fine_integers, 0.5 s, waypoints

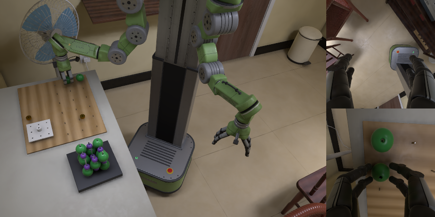R 183 -555 860, 0 0 -100, 65 76 0, 38, tips 18 -27 147, 18 27 147, -18 28 147, -18 -27 147. L 334 410 987, 0 0 -100, 0 -100 0, 126, tips 18 74 147, 18 -74 147, -18 -74 147, -18 74 147. Base. Camera 1144 317 1993, -65 -19 -74, -37 93 8
18279,-55482,86036,-10902,-29418,-47,3834,1808,-2693,14690,1842,2741,14693,-1842,2791,14672,-1842,-2736,14693,33353,41031,98738,-31400,14,23,12610,1842,7399,14658,1842,-7408,14653,-1842,-7408,14653,-1843,7406,14654,0,0,0

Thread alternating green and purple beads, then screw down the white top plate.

18247,-55485,85484,-10771,-29457,-49,1348,1818,-1852,14530,1842,1780,14507,-1842,1616,14526,-1842,-1751,14503,33349,41055,98727,-31396,15,27,12610,1842,7402,14656,1842,-7410,14652,-1842,-7410,14652,-1842,7410,14652,-2,16,2
